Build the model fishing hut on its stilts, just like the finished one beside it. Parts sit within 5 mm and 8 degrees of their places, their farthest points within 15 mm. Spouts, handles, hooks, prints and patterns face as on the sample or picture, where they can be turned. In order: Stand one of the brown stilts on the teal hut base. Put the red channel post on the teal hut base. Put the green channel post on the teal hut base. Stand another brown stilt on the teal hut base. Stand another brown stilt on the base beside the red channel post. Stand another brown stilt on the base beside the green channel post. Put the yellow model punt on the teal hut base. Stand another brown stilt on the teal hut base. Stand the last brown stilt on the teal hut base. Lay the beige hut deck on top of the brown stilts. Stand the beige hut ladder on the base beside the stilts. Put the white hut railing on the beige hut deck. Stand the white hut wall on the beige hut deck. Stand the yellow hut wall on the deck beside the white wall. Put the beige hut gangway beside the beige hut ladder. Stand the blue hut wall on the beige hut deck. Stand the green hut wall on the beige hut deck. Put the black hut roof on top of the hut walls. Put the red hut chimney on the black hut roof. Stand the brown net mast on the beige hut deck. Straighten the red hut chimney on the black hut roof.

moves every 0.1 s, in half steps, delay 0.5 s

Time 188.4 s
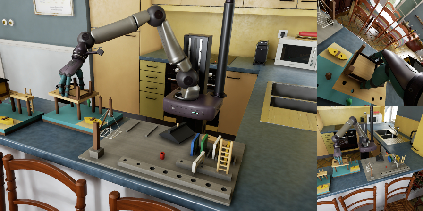C521 R412587516499600498455498411089t515495624i524600626m507599626r490543556l478542551e499509577

hold
hold
hold
R502500501498500499500
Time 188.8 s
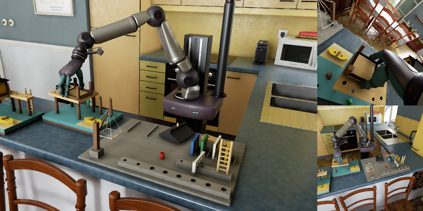C521 R412587516500600498455498411089t515495624i524600626m507599626r490543556l478542551e498509577

R500502503498500496500
R500504503
R500508503498500496500
R500512503498500496500
R500514503498500496500
R502498501500500500500
R502498501498500499500
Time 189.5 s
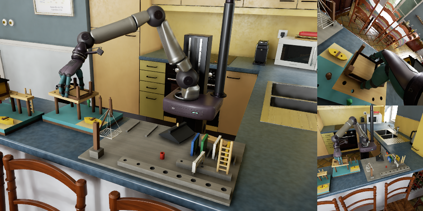C521 R412587516500600498455498411089t515495624i524600626m507599626r490543556l478542551e498509577

hold
hold
hold
hold
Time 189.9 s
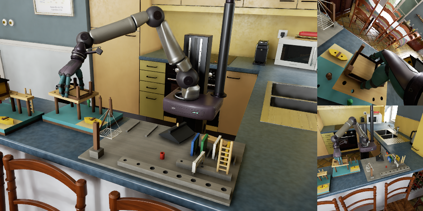C521 R412587516502600497455498411089t515495624i524600626m507599625r490543556l478542551e497510577

hold
R500502503498500496500
R500504503
R500508503
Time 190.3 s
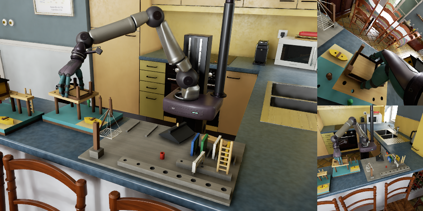C521 R412587516503600496455498411089t515495624i524600626m507599626r490543556l478542551e497510577

R502510501497500497500
R502514501
R502498501500500500500
hold
R502498501500500500500
hold
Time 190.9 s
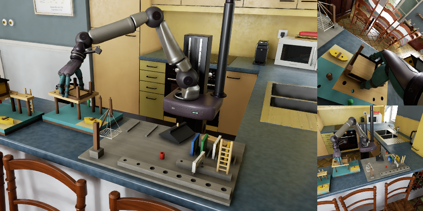C521 R412587516504600496455498411089t515495624i524600626m507599626r490543556l478542551e496511577

hold
hold
Rt501520502i499495501m500490500
R502498501498500499500t500507501i500498500m500497500
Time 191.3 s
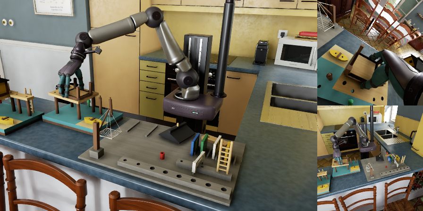C521 R412588516505600496455498411089t515495624i524599626m507599626r490543556l478542551e496511577

Rt500499500i500501500m500501500
Rt500497500i500502499m500503500
Rt500497500m500504500
hold
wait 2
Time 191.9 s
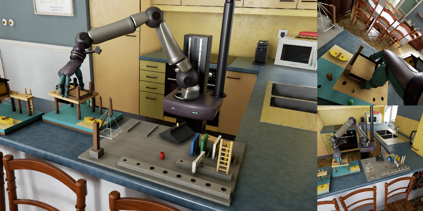C521 R411587516505600495455498411090t515494624i524599626m507599626r490543556l478542551e496511577

R502498504i500503499
hold
R503494503i501504499
R502482501
R502468501t500506501i500505499m500496500r501497510l501497509
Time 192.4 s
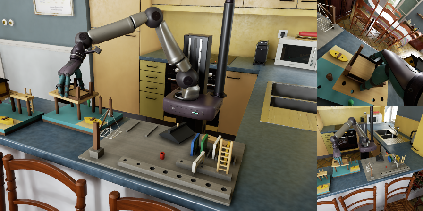C521 R411587516506600495455498411096t515490624i524600626m507603626r490543556l478542551e496511577

R502454501t500507501i499503499
R502442504i499501500m500496500r500498509
R497428513502502501500t500504500m500496500
R491420526502504501500t500504500m500495500
R479432555505508504500
R467458579506512505500t500504500m500501500
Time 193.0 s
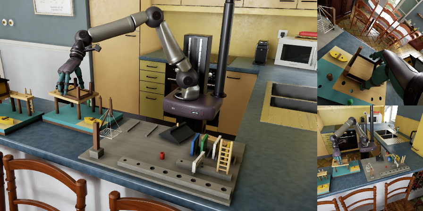C521 R411584516506600495455498411094t515493624i524603625m507601626r490541560l479540555e496510577

R462494591506514505500t500504500
R465526587506514505500
R472550570505512504500t500504500
R480562550503508503500
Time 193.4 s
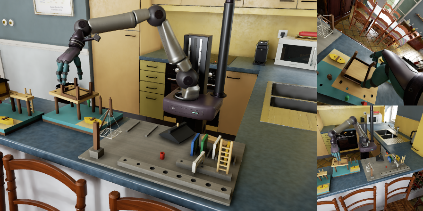C521 R410571520505600496453498412084t515500625i523604625m507595625r490540566l479539560e500509577

R488558531t500503500
R496550517502502501500t500503500
R501532508t500503500
R502520504t500503500
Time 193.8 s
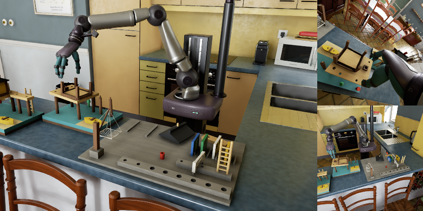C521 R404572533502600499447500415082t515503625i523604625m507598626r490540566l479539560e500509580

Rt500503500
Rt500503500
hold
Rt500503500
